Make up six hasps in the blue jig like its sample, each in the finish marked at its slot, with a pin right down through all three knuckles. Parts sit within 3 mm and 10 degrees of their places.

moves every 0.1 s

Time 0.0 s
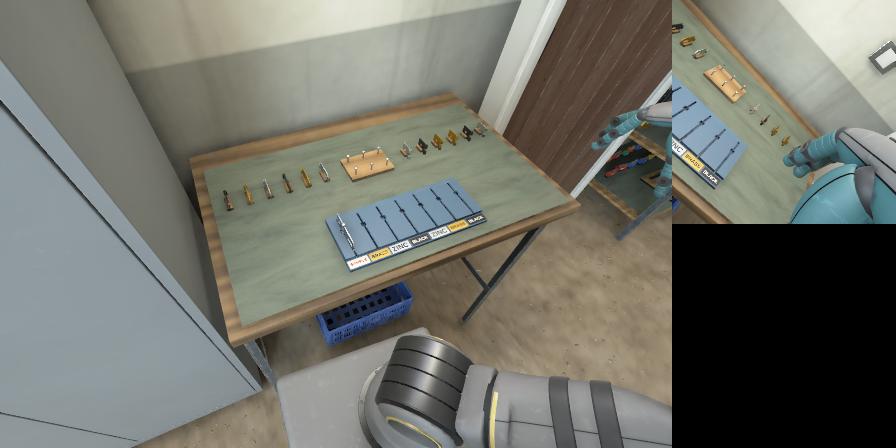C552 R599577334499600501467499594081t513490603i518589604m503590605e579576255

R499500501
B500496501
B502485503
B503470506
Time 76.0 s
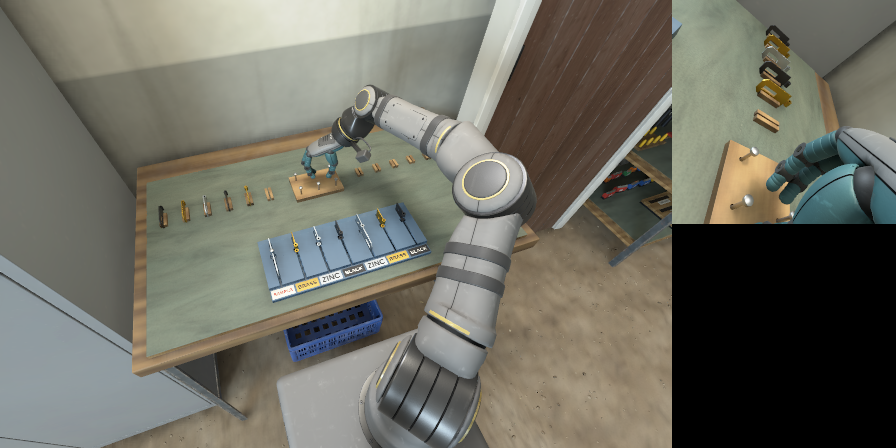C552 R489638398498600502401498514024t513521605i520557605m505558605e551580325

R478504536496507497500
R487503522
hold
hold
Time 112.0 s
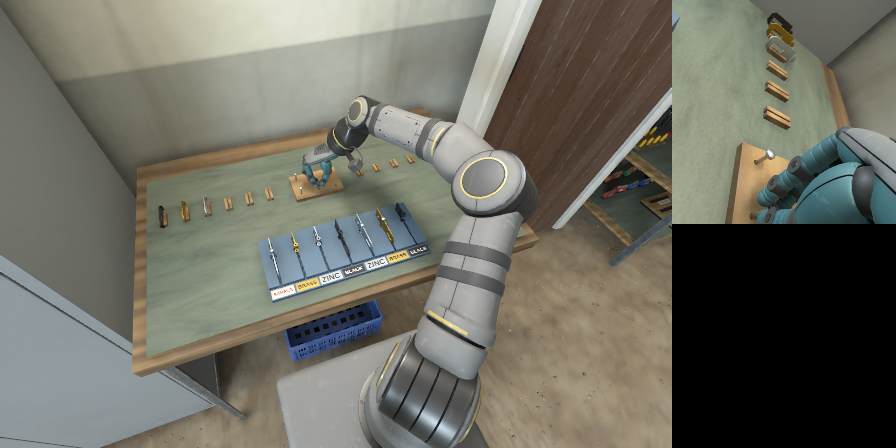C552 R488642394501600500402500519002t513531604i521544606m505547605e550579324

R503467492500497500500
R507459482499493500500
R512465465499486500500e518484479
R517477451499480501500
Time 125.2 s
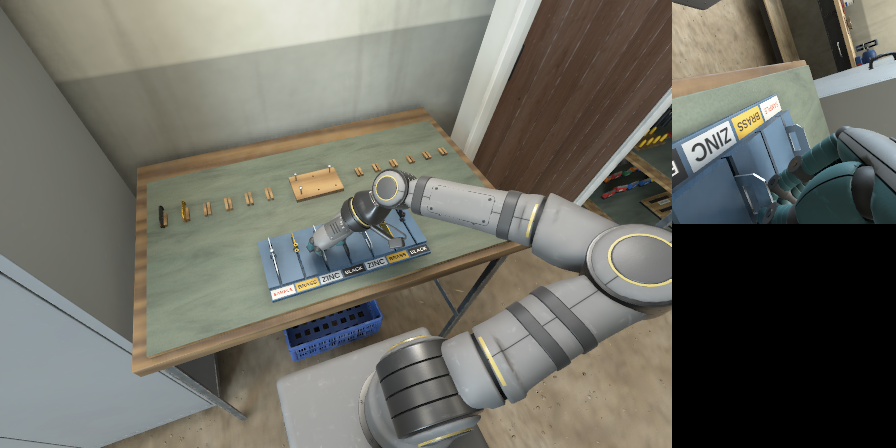C552 R491642345478592532411495454000t513533605i520544606m506542606e579579294

R500497501t500499500i500502500
R500491501t500498500i500504501m500502500
R499484503499501500500i500504500m500502499
R495481515497504500500t500495499i499505499m500506499
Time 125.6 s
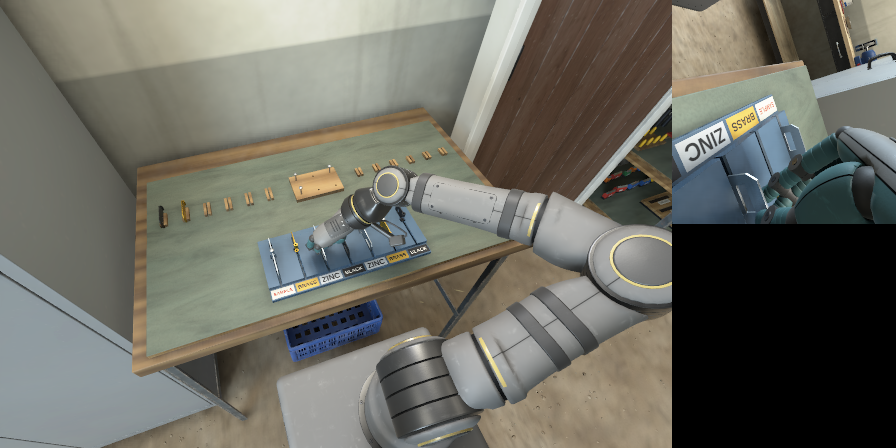C552 R491641345478592532411495454002t513530605i520547607m507544606e579578293

R490482529494509499500t500491499i500509499m500512499
R485489544492514498500t499490500i500511500m499513500
R482495553490517497500t499494500i500508500
R481501558489519497500
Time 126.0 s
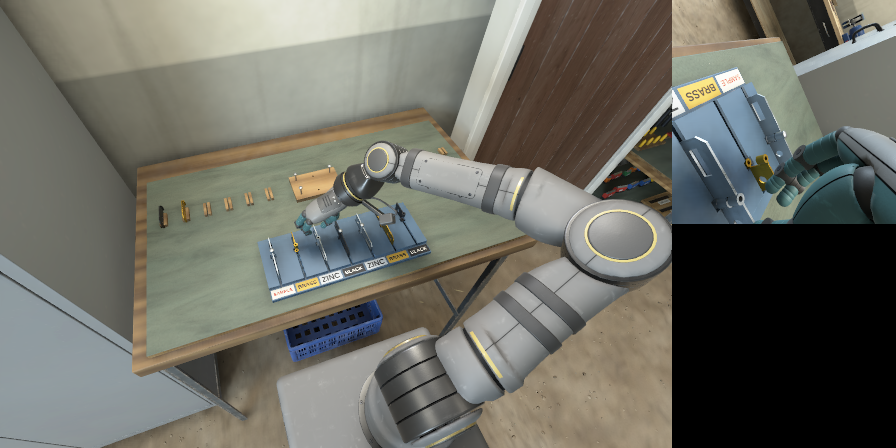C552 R488636357483595526406493466023t513522605i520557606m506557605e573575302

R480503560489520496500
R480504561489520496500
R480504562489520496500
R480504562489520496500
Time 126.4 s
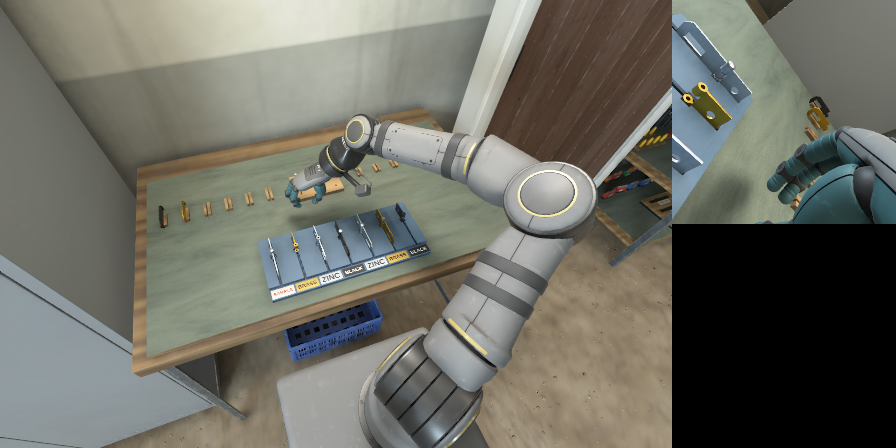C552 R482637375492598516401494488024t512521605i519558606m506558606e560575315

R480505561489520497500
R481505558490520497500
R483505554491518497500
R487504544493515497500
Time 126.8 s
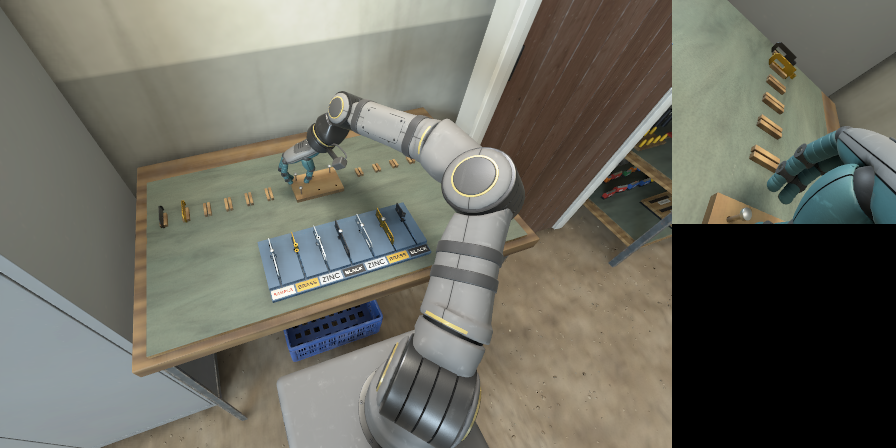C552 R477638392497600506400496507024t512521605i519558606m506558606e545580327

R490503532494511497500
R494502519
hold
hold
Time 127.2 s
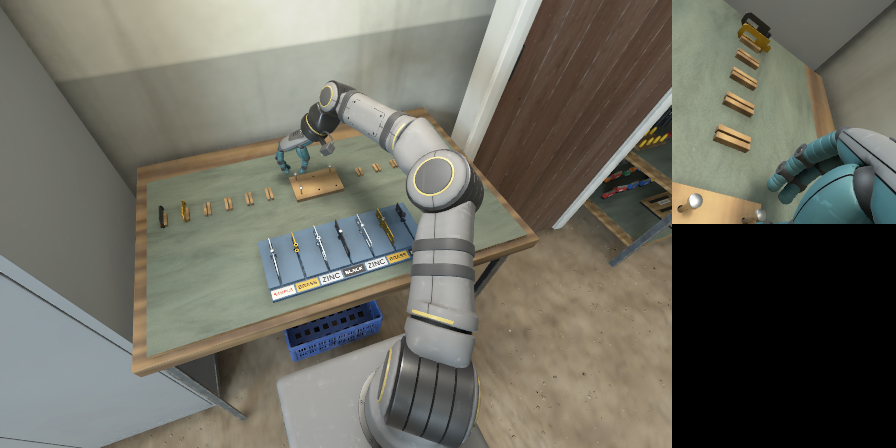C552 R474639402500600500402500519024t512521605i519558606m506558606e537584331

hold
hold
hold
R501504501t500503500i501497500m500498500
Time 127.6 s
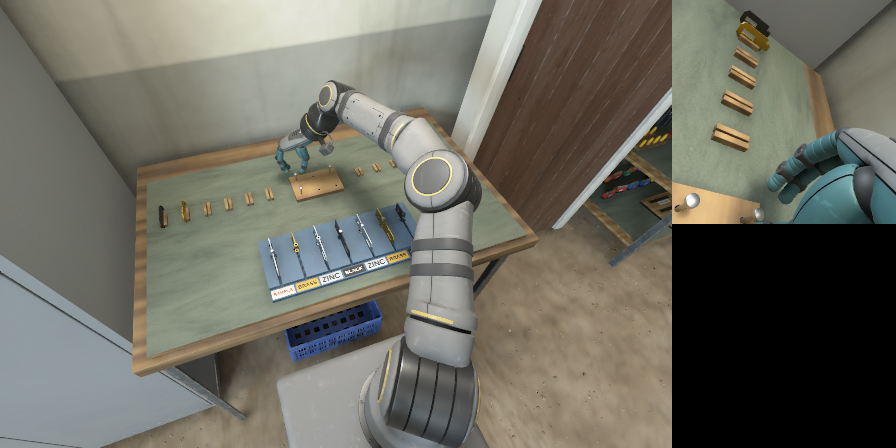C552 R473639402500600500402500519024t512521605i519558606m506558606e537584331

R501508501t500506500i501494500m500494500
R501510501t500506500
R500510500t500505500i500494500m500494500
R500507500t500505500i500494500m500494500
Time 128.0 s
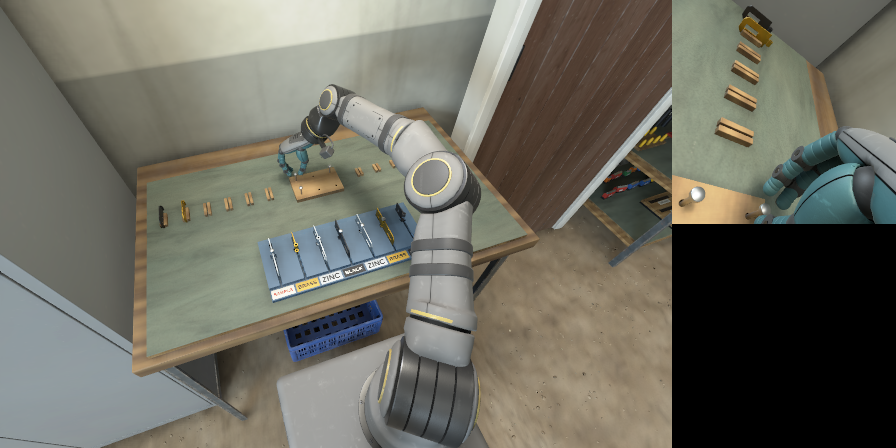C552 R474641402500600500402500519014t513526605i520553606m506553606e537586332

Rt500505500i500494500m500494500
Rt500505500i500493500m500494500
Rt500505500i499493500m500494500
Rt500502499i499497499m500499499
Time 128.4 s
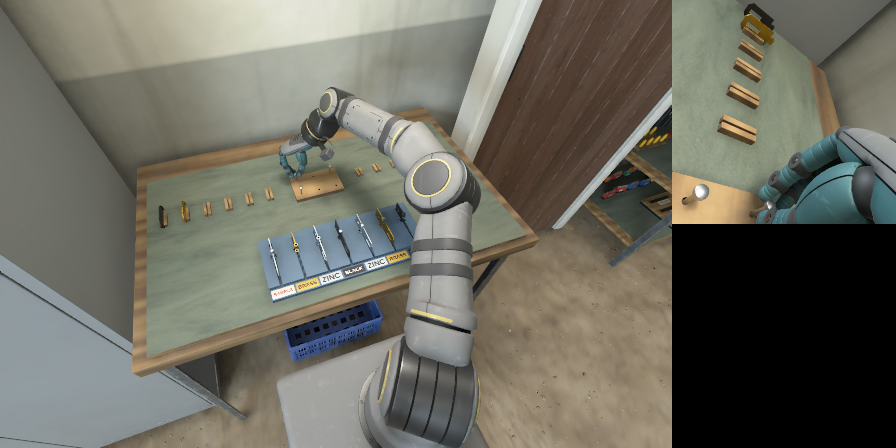C552 R474643402500600500402500519003t512531605i521547607m506546606e537586332

Ri499498498
Rt501502499
R500499500i500500499
R500492500
